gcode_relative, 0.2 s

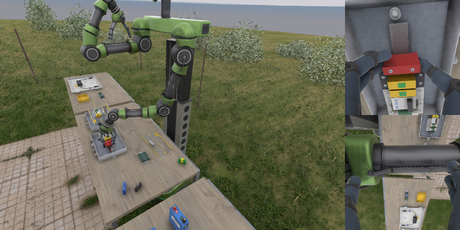R 241 -241 1631, 0 0 -100, 100 0 0, 126, tips 0 -75 146, 12 74 147, -12 74 147. L 527 -46 954, 0 0 -100, 95 -31 0, 46, tips 0 33 145, 12 -25 145, -12 -34 147. Base. Camera 814 943 1800, -58 -62 -54, -75 66 4

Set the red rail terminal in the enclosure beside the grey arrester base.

T1 G91 G1 X0.1 Y0.4 Z0.0
T2 G91 G1 X0.0 Y0.0 Z0.0 A0.2 B0.1 C0.0 S31.0
T2 M100 (thumb) 0.0 1.1 0.2
T2 M100 (index) 0.0 -1.2 0.0
T2 M100 (middle) 0.0 -2.7 1.0
